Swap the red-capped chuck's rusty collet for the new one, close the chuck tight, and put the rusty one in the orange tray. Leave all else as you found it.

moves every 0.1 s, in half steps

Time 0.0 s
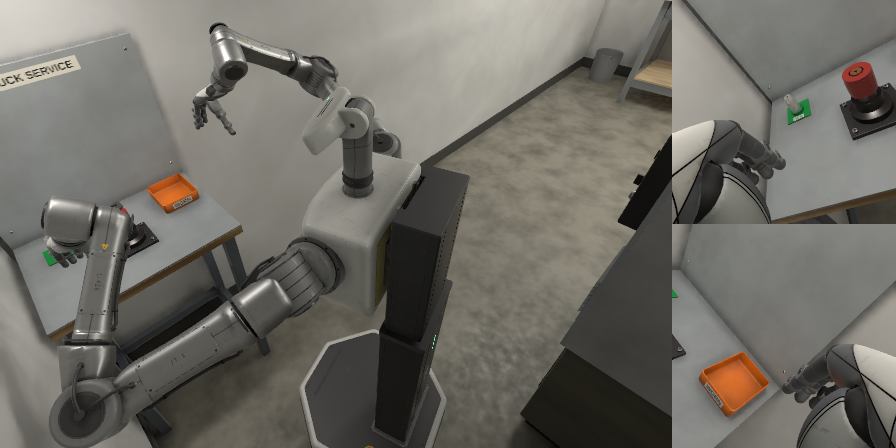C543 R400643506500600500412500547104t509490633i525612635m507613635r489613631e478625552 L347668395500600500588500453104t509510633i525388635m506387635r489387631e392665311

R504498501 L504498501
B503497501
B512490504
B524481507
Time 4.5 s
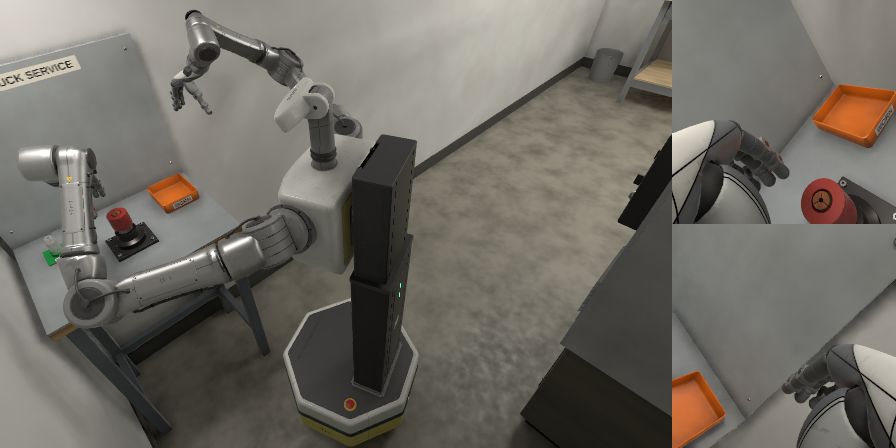C543 R373643538500600500408500540104t509490633i525612635m507613635r489613631e447630587 L321670455501600499534499406080t511496634i525401636m506398635r489397631e363670369

hold
hold
hold
hold
L504496501
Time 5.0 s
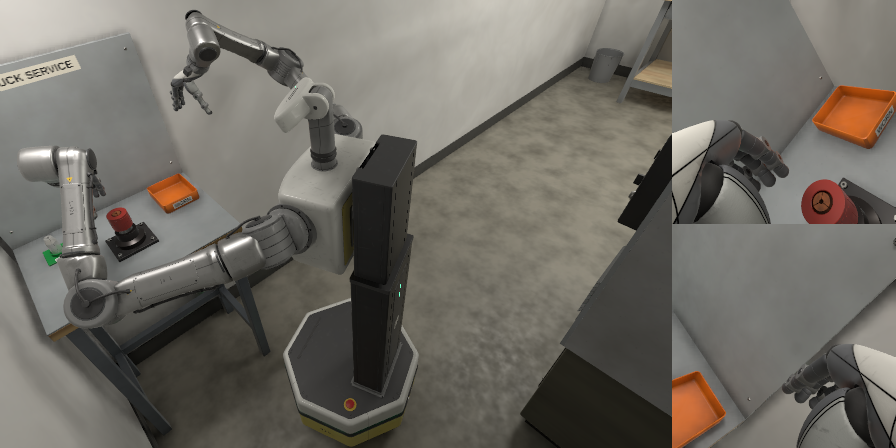C543 R373643538500600500408500540104t509490633i525612635m507613635r489613631e447630587 L321670455500600500534500406085t510499634i525399635m506398635r489397631e363670369

hold
L504496501
hold
hold
L502508510500538500500
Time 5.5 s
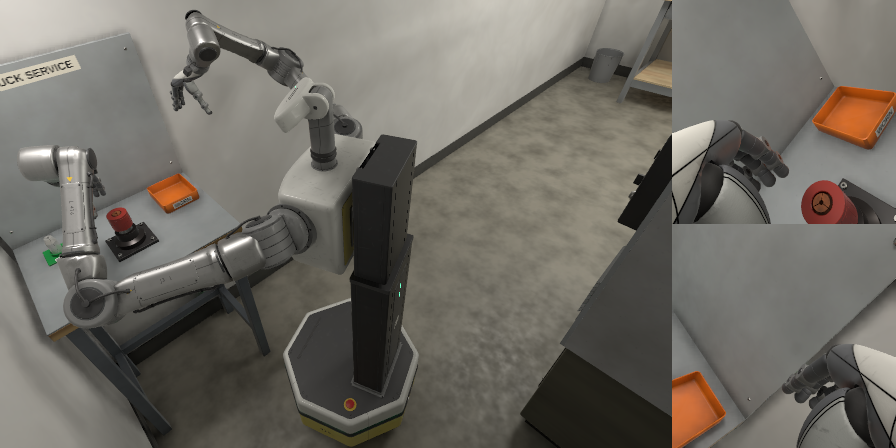C543 R373643538500600500408500540104t509490633i525612635m507613635r489613631e447630587 L321670455500600500534500406085t510499634i525399635m506398635r489397631e363670369

L503518519500574500500
L502524525500590500500
L504522525500592500500
L506522525500592500500e482466566
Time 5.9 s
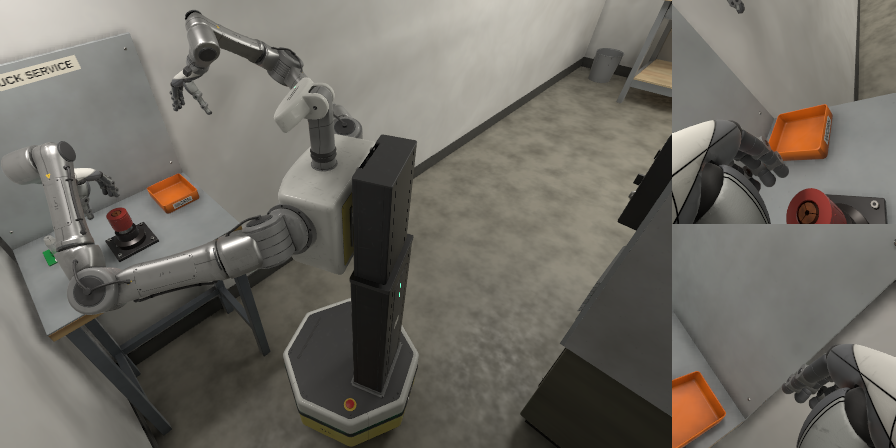C543 R373643538500600500408500540104t509490633i525612635m507613635r489613631e447630587 L321675459500600500475500403085t510499634i525399635m506398635r489397631e360671381

L505522523500592500500e482434564
Re498500500 L503522519500590502500e486426567
Re500502500 L504524517500590502500e491432577
L504524513500586500500e496438580
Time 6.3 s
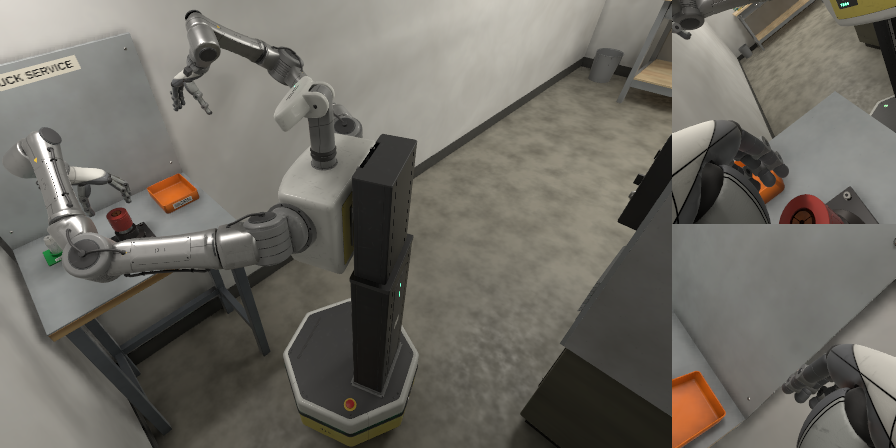C543 R374643538500600500408500540104t509490633i525612635m507613635r489613631e448630588 L322679463500600500425500434085t510499634i525399635m506398635r489397631e357657393

L502524510500582500500e500432583
L503526508500580502500e508412584
L503526505500580502500e519398590
L504526501500576502500e524410595
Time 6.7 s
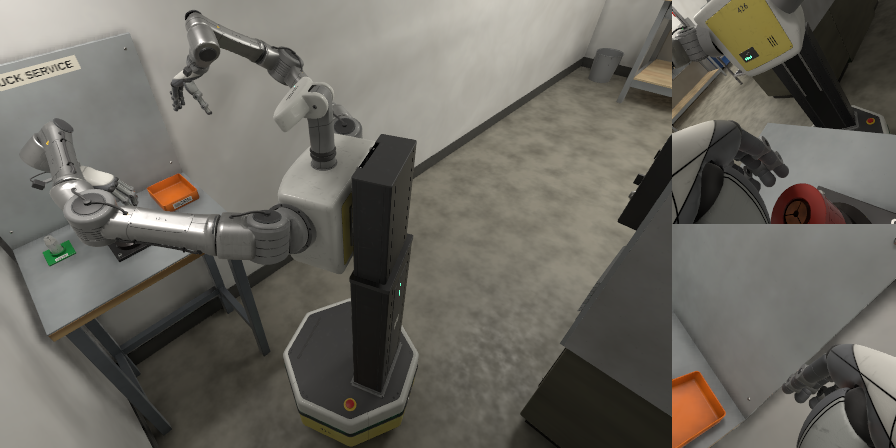C543 R373643538500600500408500540104t509490633i525612635m507613635r489613631e448630588 L322687466501600501400501496085t510499634i525399635m506398635r489397631e358639409

L502528498500570502500e524440586
L501530496498556502500e515478563
L501530496498530502500e505504535
L502524498
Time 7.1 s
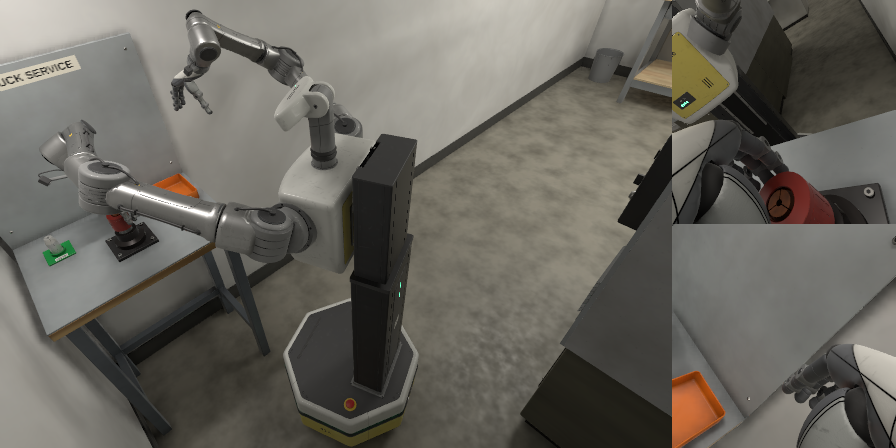C543 R374643539500600500408500540104t509490633i525612635m507613635r489613631e448630587 L322693465501600500406500534085t510499634i525399635m506398635r489397631e361631420

hold
hold
L504498499
hold
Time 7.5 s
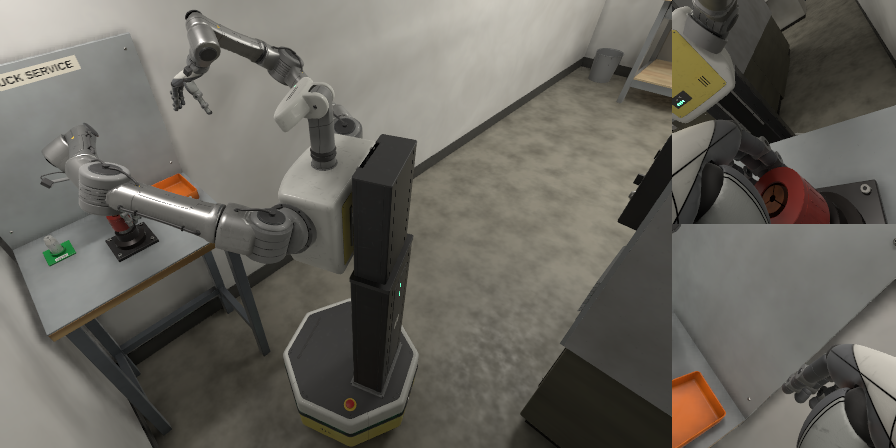C543 R374642538500600500408500540104t509490633i525612635m507613635r489613631e448630587 L322694465500600500406500534085t510499634i525399635m506398635r489397631e361632420

Lt500498500i500503500m500503500r500503500
L502498498500498500500t501494500i500507500m500507500r500507500
L504498499500496500500t501491500i500510500m500510500r500510500
L505498497500494500500t502489500i500511500m500511500r500511500
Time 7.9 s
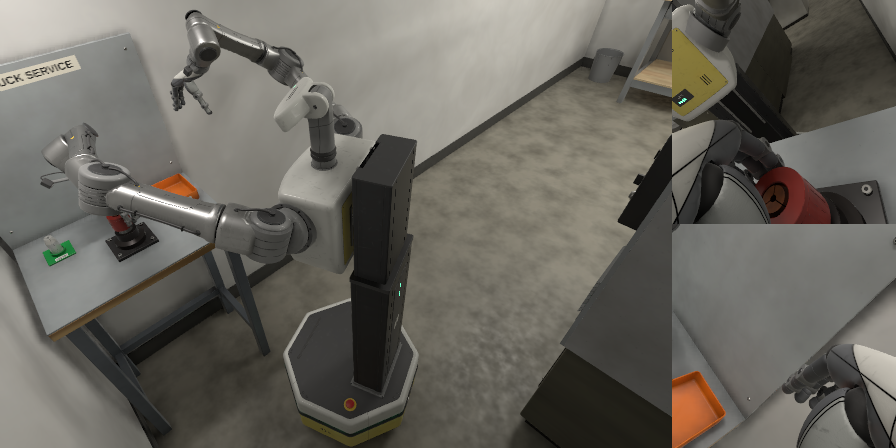C543 R373643539500600500408500540104t509490633i525612635m507613635r489613631e448630587 L322694465500600500405500533070t511493634i525407635m506406635r489406631e361632420

Lt502489500i500511500m500511500r500511500
L505496497500496500500t502490500i500511500m500511500r500511500
L504496499500494500500t502490500i501500500m500511500r500511500
L502496498502494502500t502491500i500498500m500499500r500505500
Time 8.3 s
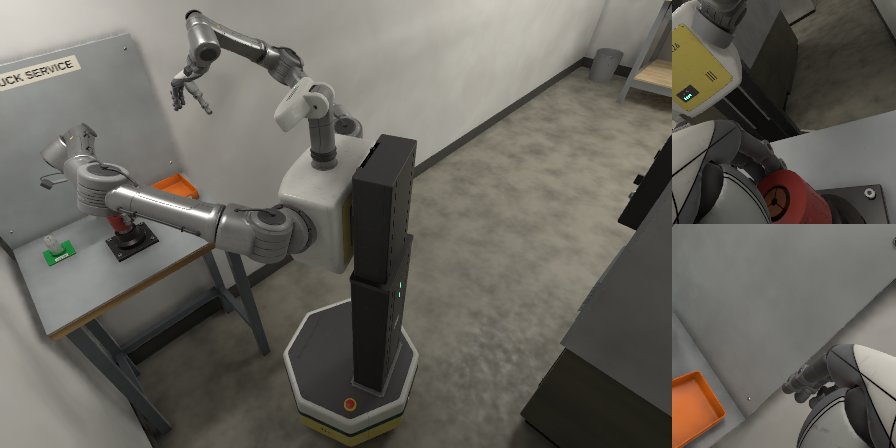C543 R374642538500600500408500540104t509490633i525612635m507613635r489613631e448630587 L323694465500600500404500529052t513482634i525413636m506416636r489419631e361631419

L502496498502496502500t500497499i499504499m500502499r500503500
L503496496500496500500t501483497i499514499m500507498
L505496497500494500500t502469491i498522496m500513496
L505496497500490500500t503463489i498523495m500514496
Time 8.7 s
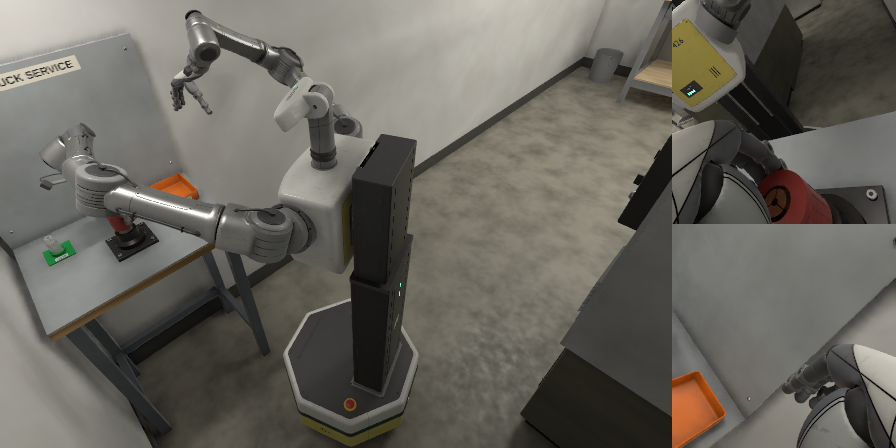C543 R373643539500600500408500540104t509490633i525612635m507613635r489613631e448630587 L323694465500600500403500525049t513481634i525415635m507416635r489421631e361631418

L505496497500478500500t504461488i498524495m499515496
L503496496500460500500t504461488r500503500
L503496496500436500500t504461488e498494469
L503496494500410500500t504461488m500514497e497494435
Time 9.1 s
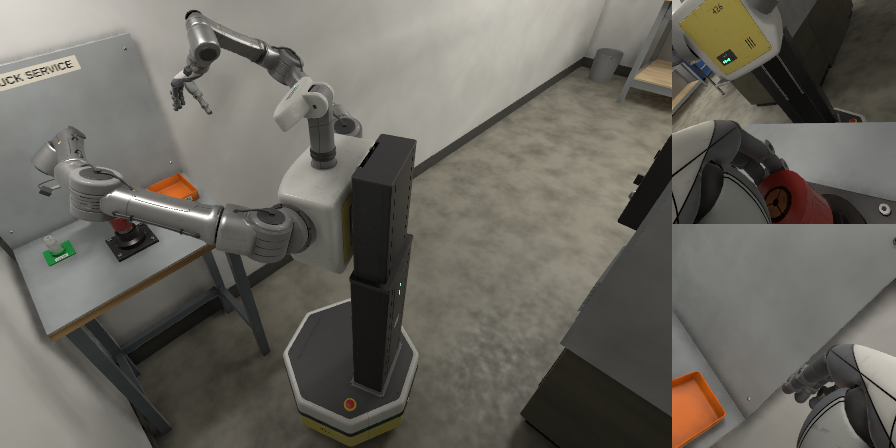C543 R373643539500600500408500540104t509490633i525612635m507613635r489613631e448630588 L322694465499600499400499491048t513481634i526416635m506417635r489423631e361630413

L503498494502394500500t504461487e493512394
L503498494502388500500t504460487e496524374
L503496494502388498500t504460487e508518374
L505496497502388500500t504460487
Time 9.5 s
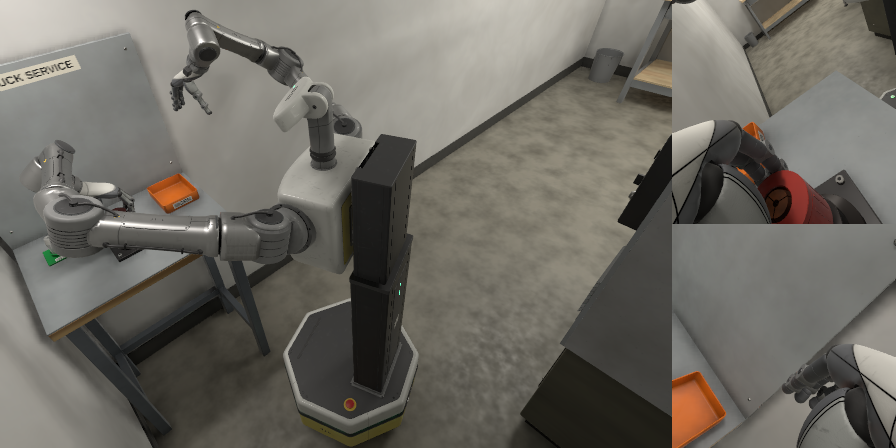C543 R373643538500600500408500540104t509490633i525612635m507613635r489613631e448630588 L322694465500600498437499422048t513481634i526416635m506417635r489423631e362631389

L507496497502388500500t504461487e536462404
L507496497504388501500t504461487
L506498499502396500500t504460487e545428454
L506496501502408502500t504461487
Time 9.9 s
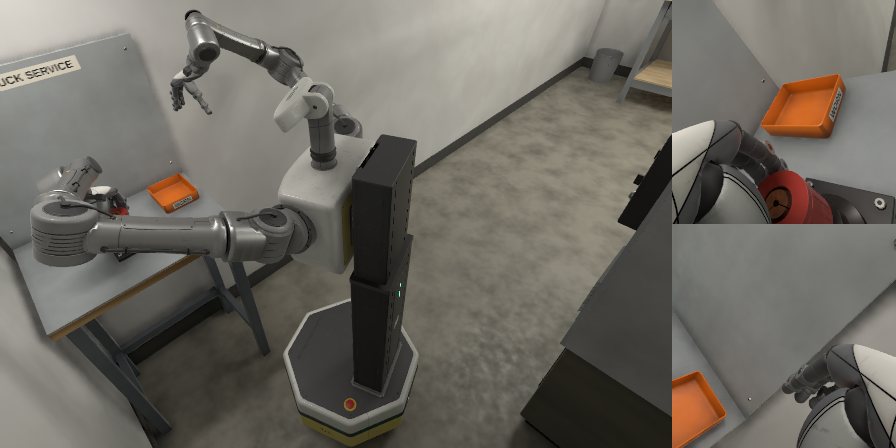C543 R373642538500600500408500540104t509490633i525612635m507613635r489613631e448630588 L322694464501600499510499400048t513481634i526416635m506417635r489423631e371620373

L508498503502420502500t504461487e543406521
L508498503502432502500t504461487
L506496503500444502500t504460487
L506496503500452500500t504460487e534422572
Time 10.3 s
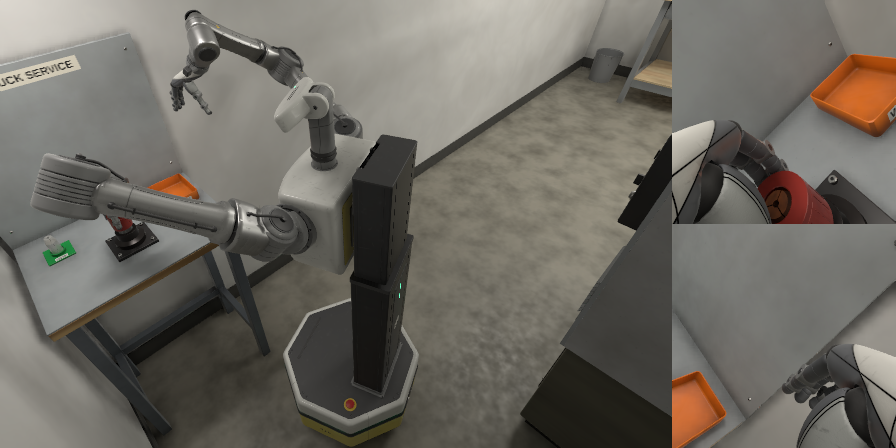C543 R373642538500600500408500540104t509490633i525612635m507613635r489613631e448630587 L322694464500600499554499416048t513481634i526417635m506418635r489423631e380600380

L508498503500456500500t504460487e515468533
L508498503500456500500t504460487e492516487
L508498503500442500500t504461488e473550464
L505498505500416500500t504461487e459564476
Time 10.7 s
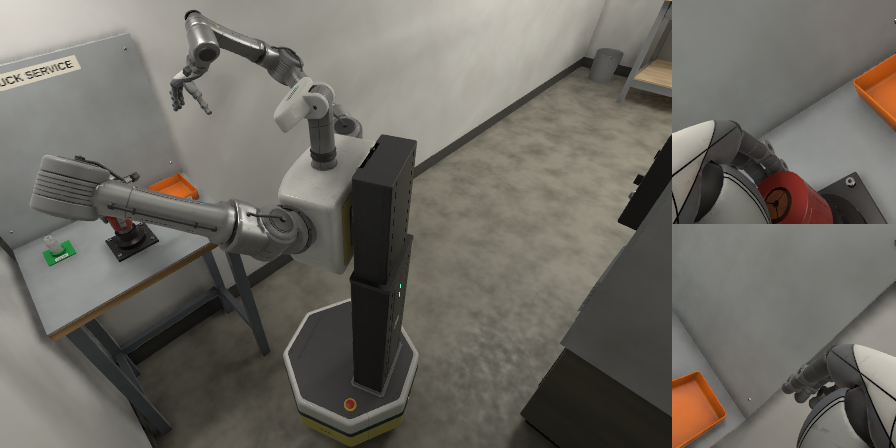C543 R373642538500600500408500540104t509490633i525612635m507613635r489613631e448630587 L322694464501600499577499437048t513481634i526416635m506418635r489423631e380600379

L505498505500396502500t504461488e454562507
L505496505500390502500t504461488i497522495m500512497
L505498507500390500500t504461488
L503498507500390500500t504461488
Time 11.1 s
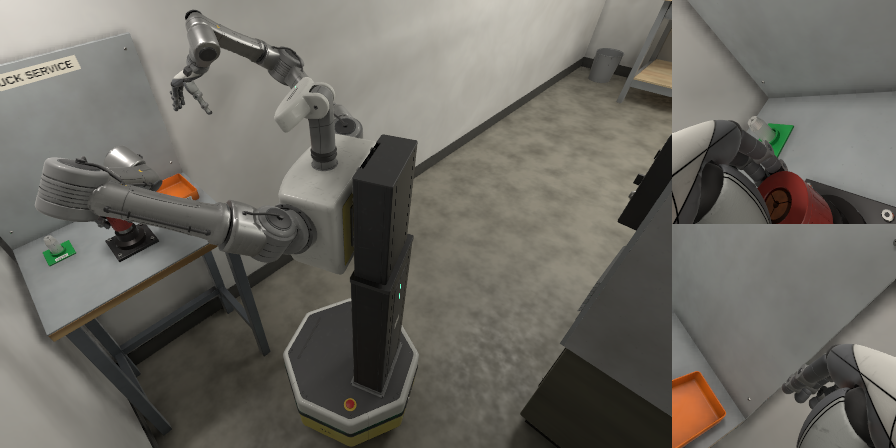C543 R374642538500600500408500540104t509490633i525612635m507613635r489613631e448630587 L323693463501600501598499519048t513481634i525416635m506418635r489423631e374606386

L501496506498390502500t504461488
L501496506498390502500t504460487e494496624
L501498506498388500500t504460488
L499498504498388500500t504460487e498516611
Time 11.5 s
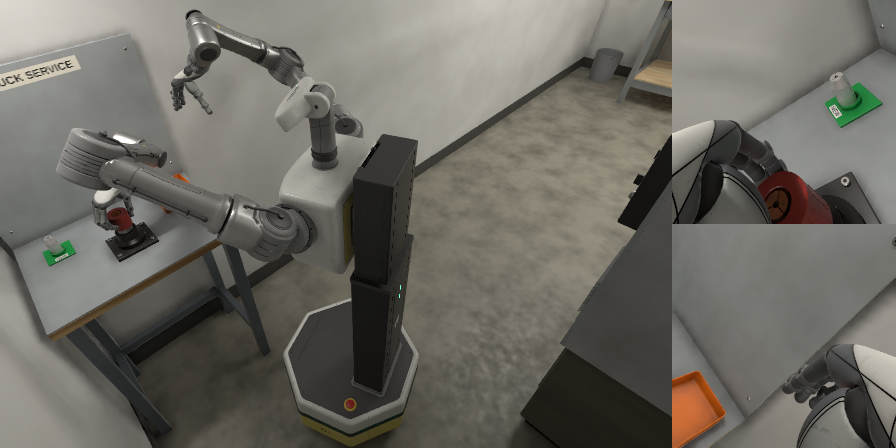C543 R374642539500600500408500540104t509490633i525612635m507613635r489613631e448630587 L323693464500600501554499584048t513481634i525416635m506418635r489423631e372605409

L499498504498390500500t504460487e501522605
L497496504498390500500t504460487
L498496502498414500500t504460487i498523495
L498498500500456500500t503461487m501514496
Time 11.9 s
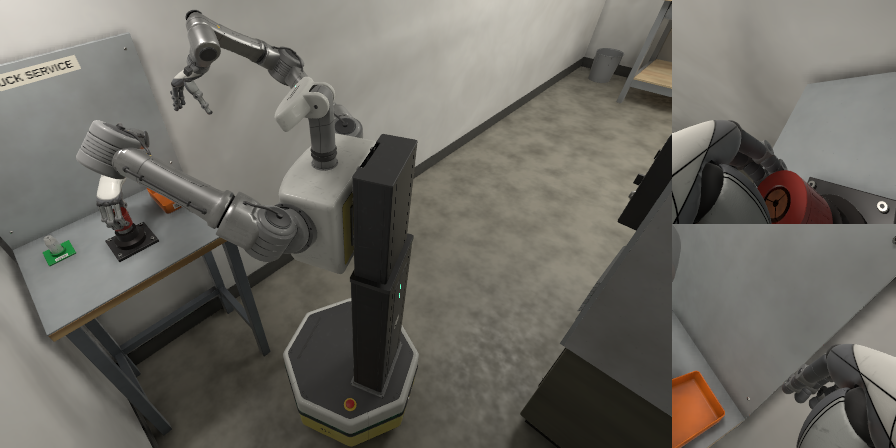C543 R373643539500600500408500540104t509490633i525612635m507613635r489613631e448630587 L323693465500600500490500599048t514480634i525415635m506417636r489423631e371610425

Lt503461488
Lt503461488
Lt503461488
L498498500500502500500t501480496i499512498m500507498
L498498500500504500500t500501500i500501500m500501500
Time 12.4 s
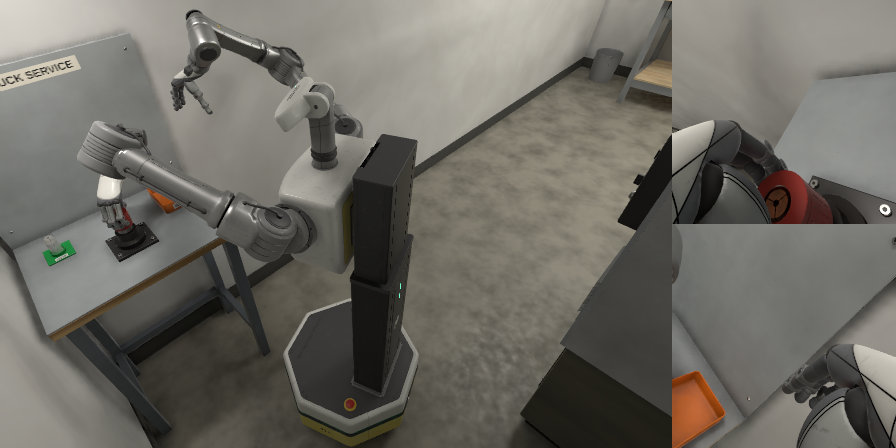C543 R374642539500600500408500540104t509490633i525612635m507613635r489613631e448630587 L323693465501600500488500599048t513481634i525415635m506417636r489423631e371611426

L498496498500506502500i500499500m500499500r500499500
L498496498500510502500
L500498498500524500500t500500499i500499500m500499500r500498500
L502498498500542500500i500499500r500498500e504486486
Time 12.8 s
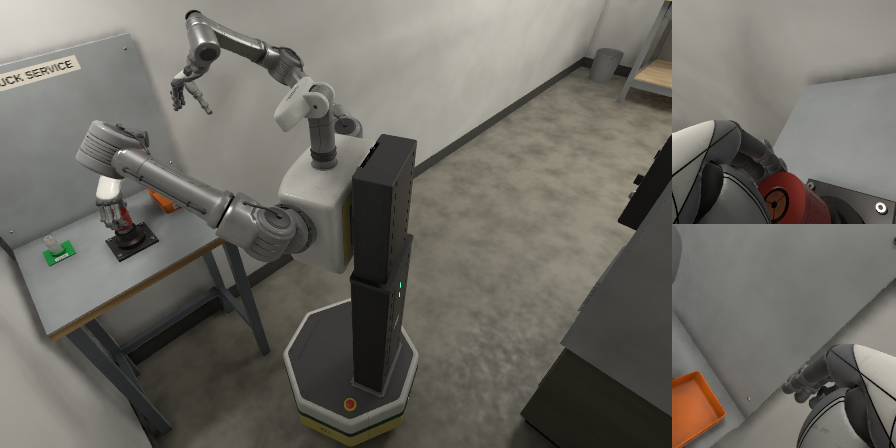C543 R373643539500600500408500540104t509490633i525612635m507613635r489613631e448630587 L323693465500600500498500600053t513483634i525413635m506415636r489422631e372610425

L503498496502564500500t499504500i500495500m500496500r500494500
L503498496502588500500t499509500i500491500m501492499r500488500
L501498496500604500500t499509500m501492499r500489500e505478426
L501498496500610500500t499503500i500498500m500497499
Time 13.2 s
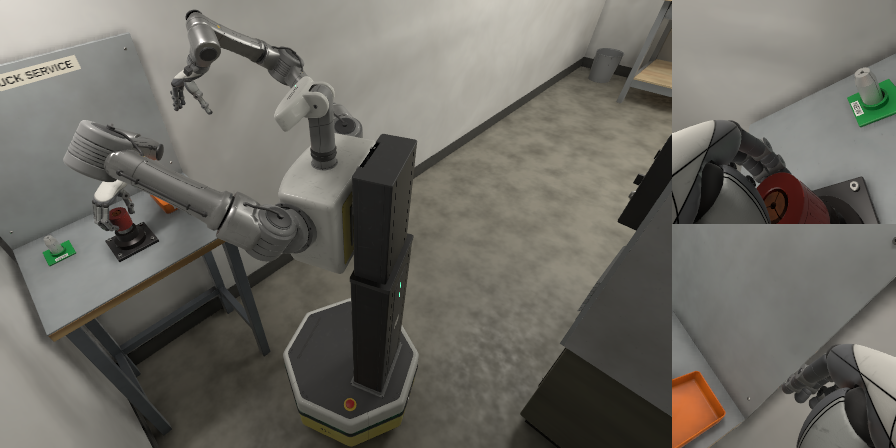C543 R374643539500600500408500540104t509490633i525612635m507613635r489613631e448630588 L323693464500600500554500584068t512490633i525405636m507408635r489412631e373604414

L503498496502612500500i499502500m500502500
L502498498502612500500t500497501i499504500e500506389
L503500496502612500500i500503500
L500500498502612498500i500503500e502526387
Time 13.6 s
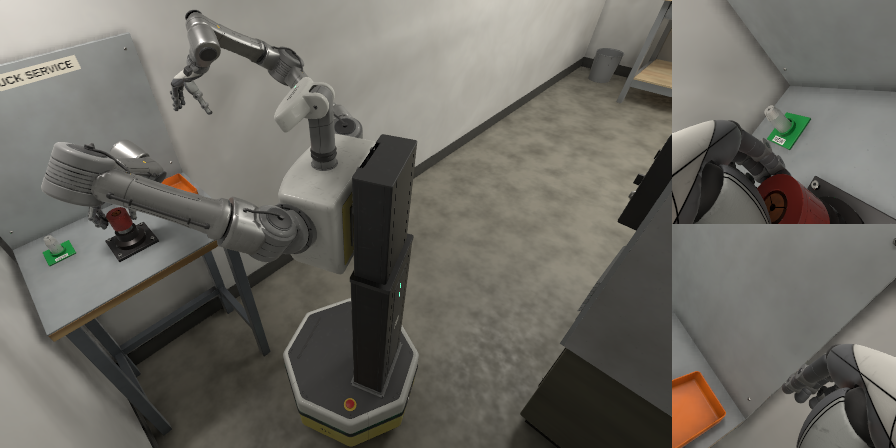C543 R374642538500600500408500540104t509490633i525612635m507613635r489613631e448630587 L323693464500600498599500517064t512489634i525408636m507409635r489410631e374604391

L501500496504610499500
L501498496504610499500e509528412
L501498496504602501500
L500498498504586501500
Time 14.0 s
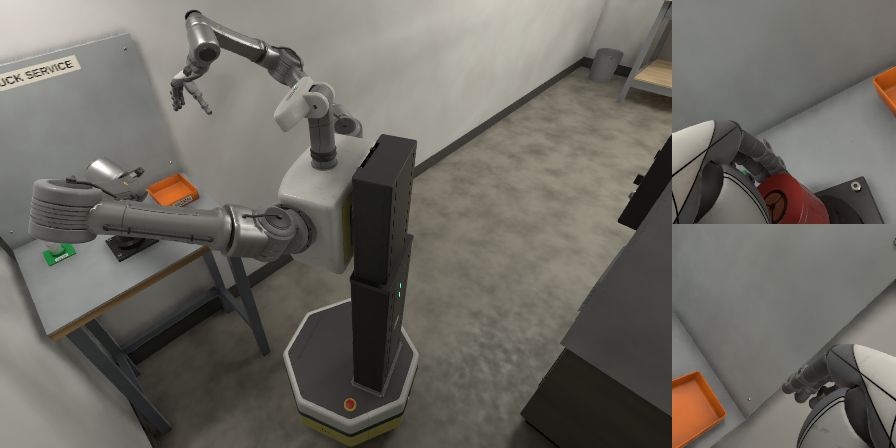C543 R373642538500600500408500540104t509490633i525612635m507613635r489613631e448630588 L323693464500600498581499442063t512489634i525410636m507409635r489409631e376609373

L498498498502574498500
L498496502502568498500e492516499
L497496504502568500500e476556486
L500500500500570500500e462588480
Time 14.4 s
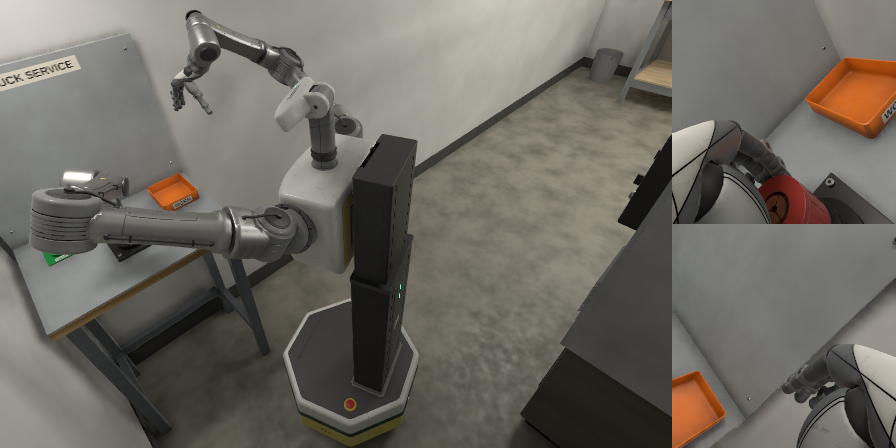C543 R374643539500600500408500540104t509490633i525612635m507613635r489613631e448630587 L322693465500600499541499409063t512489634i525410636m507409635r489409631e375614370

L502500498500576498500e457602488
L502498498500592498500
L502498498500606498500
L504498503500612498500
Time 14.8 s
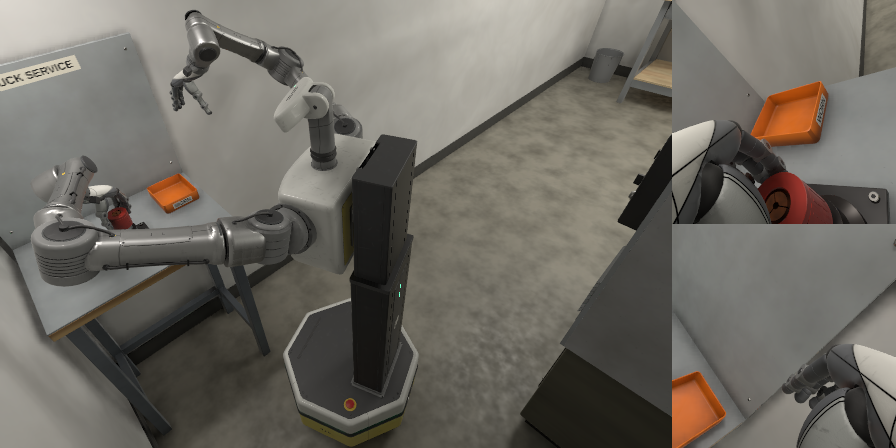C543 R373642538500600500408500540104t509490633i525612635m507613635r489613631e448630587 L322693464499600500477499403063t512488634i525410636m507409635r489409631e366632372

L506500503498612498500e454554606
L506500503496612497500
L506498501496612497500e472526633
L504500501496612497500e486512635
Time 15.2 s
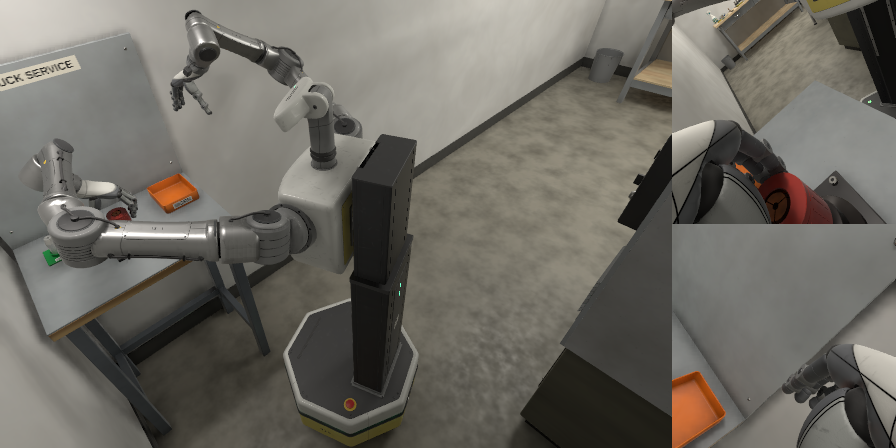C543 R373643538500600500408500540104t509490633i525612635m507613635r489613631e448630587 L322693465499600501413500451063t512488634i525410636m507409635r489409631e359640393

L504498501496610499500
L506498501496606501500e503490614
L506500499496596501500e519448604
L504496499496560501500
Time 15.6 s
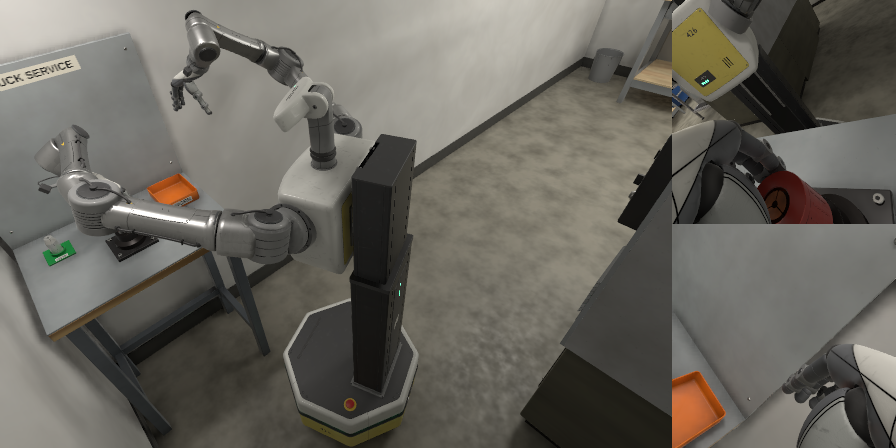C543 R373643538500600500408500540104t509490633i525612635m507613635r489613631e448630587 L323694465501600502403500525063t512488634i525410636m507409635r489409631e359636414

Le508482540
L501498494496504501500
hold
hold
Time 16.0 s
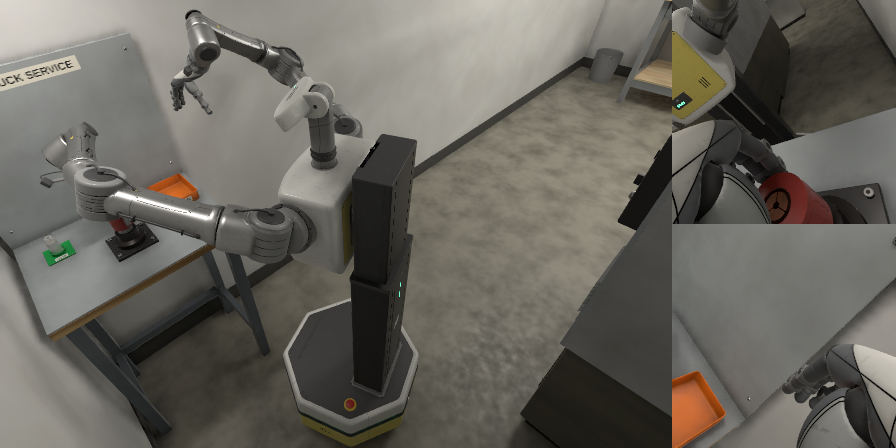C543 R373643538500600500408500540104t509490633i525612635m507613635r489613631e448630587 L323693465500600501406500534063t512488634i525410636m507409635r489409631e360633417

hold
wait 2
L503498496
hold
hold
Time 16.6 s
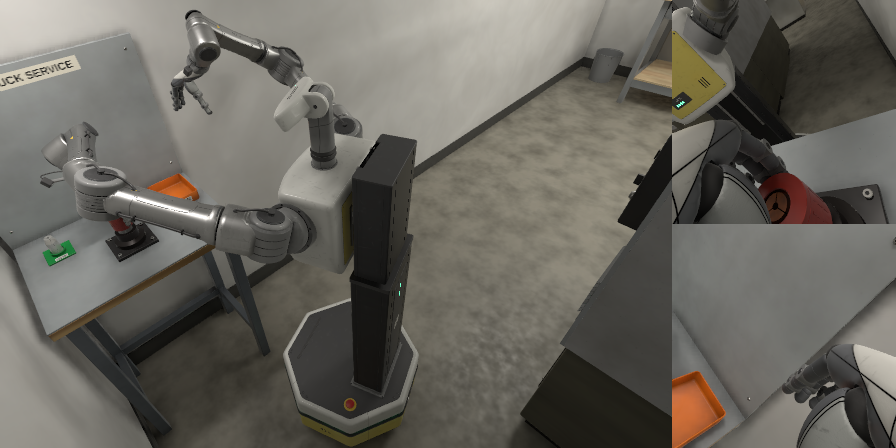C543 R374643539500600500408500540104t509490633i525612635m507613635r489613631e448630588 L323693465500600500406500534063t512488634i525410636m507409635r489409631e360633417

L504498499
hold
Lt500498500i500503500m500503500r500503500
L502498498500498500500t501494500i500507500m500507500r500507500
L502498498500494500500t501491500i500510500m500510500r500510500
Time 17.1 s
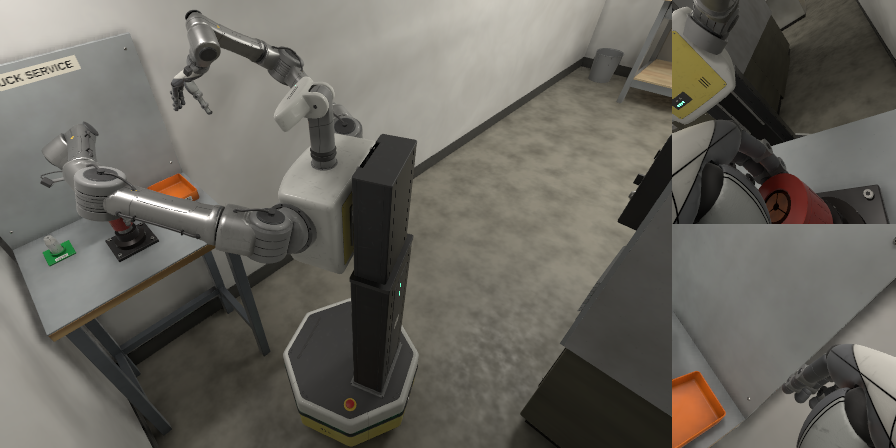C543 R374643539500600500408500540104t509490633i525612635m507613635r489613631e448630588 L323693465500600500406500534061t512488634i525411636m507411635r489411631e360633417

L502498498500488500500t502489500i500511500m500511500r500511500
L502498498500476500500t500494499i500503499m500500499r500504500
L500498498500460500500t501479496i499511498m500503498
L500498498500436500500t503464490i498518495m499507497e498498471
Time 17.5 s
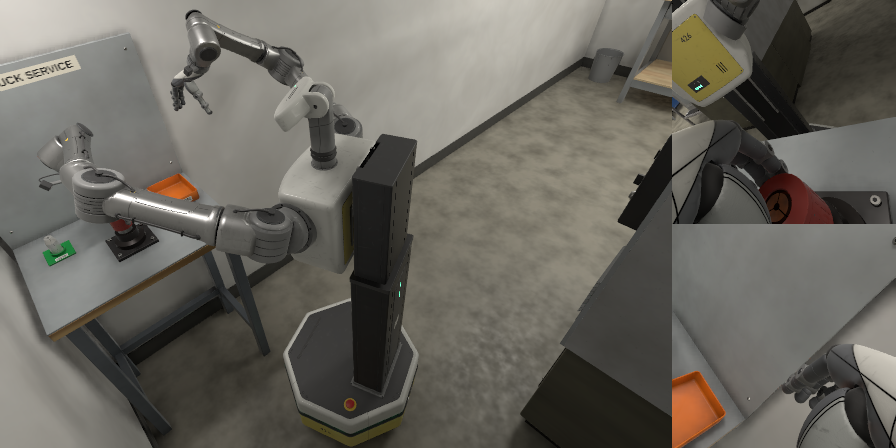C543 R374643539500600500408500540104t509490633i525612635m507613635r489613631e448630588 L323693465500600500401500517052t513484634i525416635m507416635r489420631e360633415

L502498498500410500500t504461488i498522495m499510497
L503498496500394500500t504460488i498525494m499513497
L505498497502388500500t504461488r500503500e503504385
L505496497502388500500t503461488
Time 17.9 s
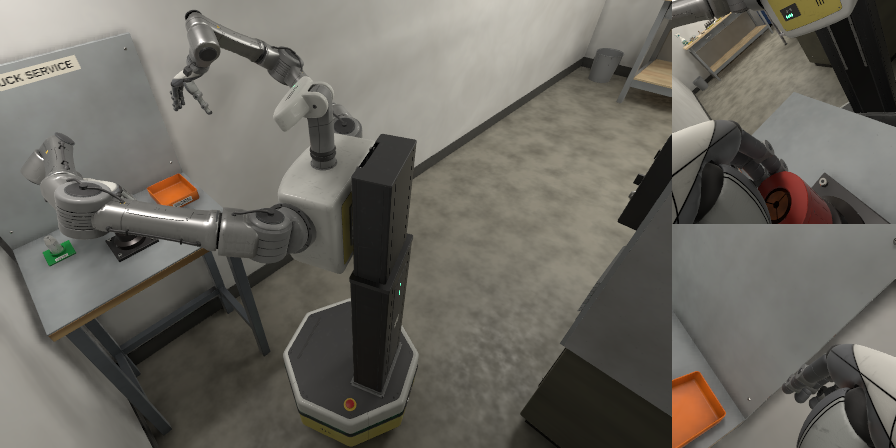C543 R373643538500600500408500540104t509490633i525612635m507613635r489613631e448629588 L322693465500600498415499448049t513482634i526417635m506417634r489420631e361630397

L505496497504388501500t504460488m500512498
L505498497502388502500t504460488e538454405
L505498497502388502500t504460488
L506498499502394500500t503460487e549426453
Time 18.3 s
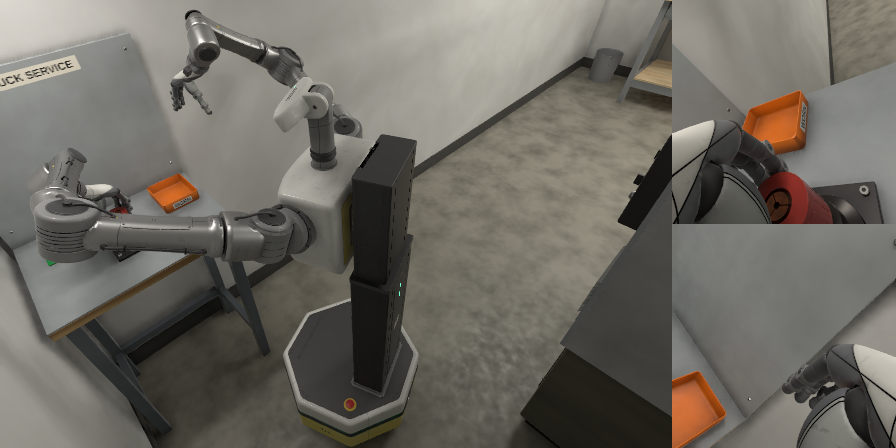C543 R374642538500600500408500540104t509490633i525612635m507613635r489613631e448630588 L322693464500600498480498402049t513482634i526417635m506417635r489423631e368622376

L506498499502406500500t503460487
L506498501502416502500t503460487e550394532
L506498501502432502500t503461488
L506498501500448502500t503460488m500512497e540412571
